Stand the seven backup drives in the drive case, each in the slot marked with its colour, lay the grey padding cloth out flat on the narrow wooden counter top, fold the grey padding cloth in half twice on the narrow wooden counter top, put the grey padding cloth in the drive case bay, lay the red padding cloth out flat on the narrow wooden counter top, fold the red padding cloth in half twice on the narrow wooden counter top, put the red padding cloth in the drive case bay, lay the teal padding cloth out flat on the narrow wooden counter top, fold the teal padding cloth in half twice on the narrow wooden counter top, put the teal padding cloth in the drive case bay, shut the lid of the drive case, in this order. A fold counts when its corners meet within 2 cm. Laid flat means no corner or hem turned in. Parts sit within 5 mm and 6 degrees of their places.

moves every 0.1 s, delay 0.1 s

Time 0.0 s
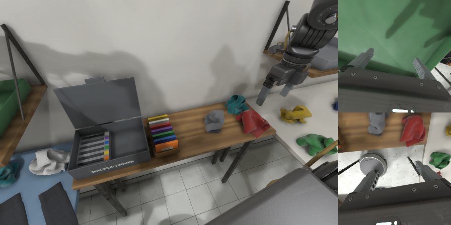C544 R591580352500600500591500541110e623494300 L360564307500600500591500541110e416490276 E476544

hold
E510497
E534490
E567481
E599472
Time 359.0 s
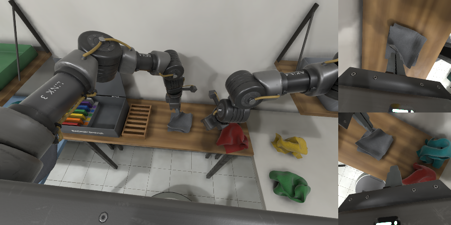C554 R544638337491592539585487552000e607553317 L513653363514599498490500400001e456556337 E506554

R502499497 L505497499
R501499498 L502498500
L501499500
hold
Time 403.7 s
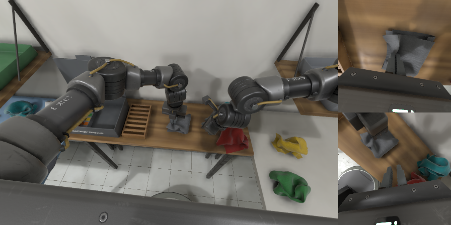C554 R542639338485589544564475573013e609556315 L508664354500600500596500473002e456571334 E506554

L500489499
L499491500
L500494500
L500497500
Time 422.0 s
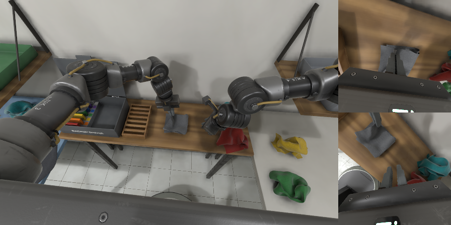C554 R542640338485589544564475573013e609556315 L506661364523597498596477487002e441575335 E506554

L497508502
L497507502
L497506502
L497506502
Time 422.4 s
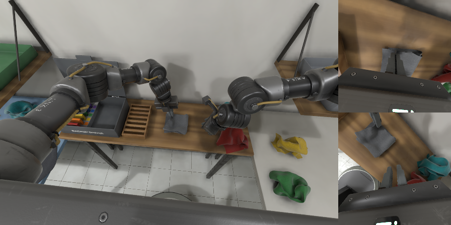C554 R542640338485589544564475573013e609556315 L504665365524597497596476487002e440577335 E506554

L498504501
L499502500
hold
hold
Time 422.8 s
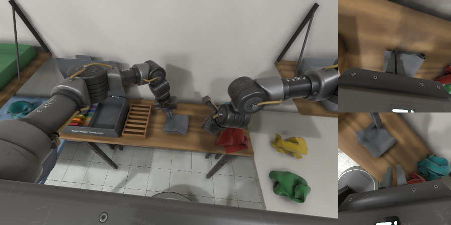C554 R542640338485589544564475573013e609556315 L504666365524597498596476487002e440577334 E506554

hold
L500500500500500500518
hold
hold
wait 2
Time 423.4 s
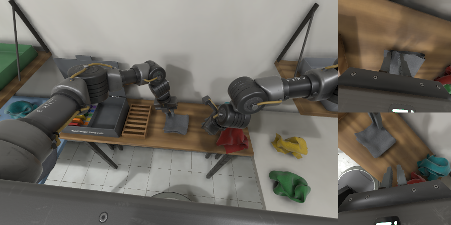C554 R542640338485589544564475573013e609556315 L504666365524597498596476487020e440577334 E506554

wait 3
L498498500
L496495500500500500503
L494492500
L493490500500501500506
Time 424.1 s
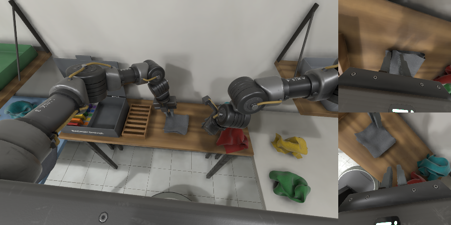C554 R542640338485589544564475573013e609556315 L503665365524597498596476487020e439577335 E506554

L491489499501504500500
L490490498503508500500
L488491497505512500500
L487492495506515500505e481489502
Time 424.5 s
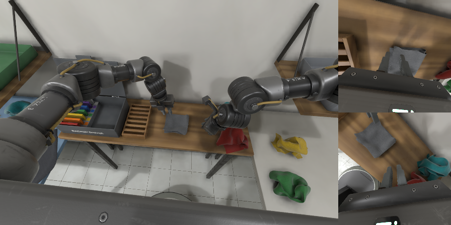C554 R542640338485589544564475573013e609556315 L499661365524597499595476479026e434575335 E506554

L487492495506516500500
L487491495506516500503
L488491494505516499500
L487491495506516499503
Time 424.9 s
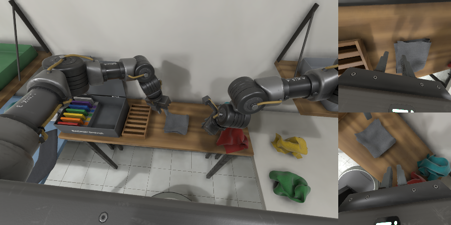C554 R542640338485589544564475573013e610556315 L494657363524597502587479456034e427571336 E506554

L487492495506516500500
L487492495506516500503
L488492495506516500500
L488492496505515500500
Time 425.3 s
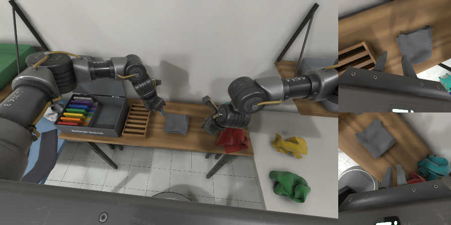C554 R542640338485589544564475573013e610556315 L489654361525597504575483436040e419568335 E506554

L490493496504513500500
L492495497503510500500
L496497498502505500500
L499499499
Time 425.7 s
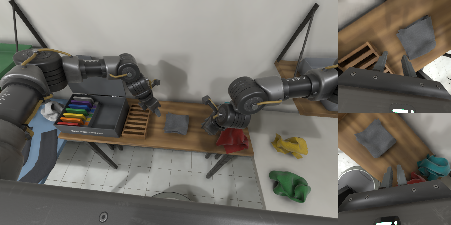C554 R542640338485589544564475573013e610556315 L485652360526596506563487423040e413565335 E506554

hold
hold
L505501499500504501500
L509502497501509503503
L514503496501513504500e522495506
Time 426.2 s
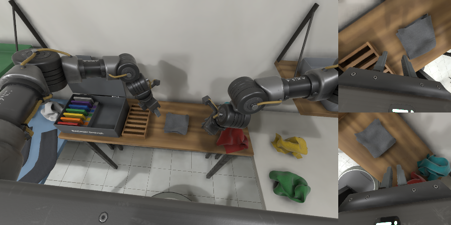C554 R542640338485589544564475573013e610556315 L485652359526596506562488422040e414565335 E506554

L517504496501515505500e528492507
L518504496501516505500e530494506
L518504495501517506500
L517504495501517506500
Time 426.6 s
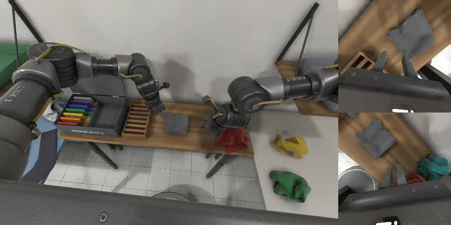C554 R542639338485589544564475573013e609556315 L492653358521598502545492411043e424562337 E506555

L517504495501517505500
L518504496501517505500
L518504496502517505503
L518504495502517506500
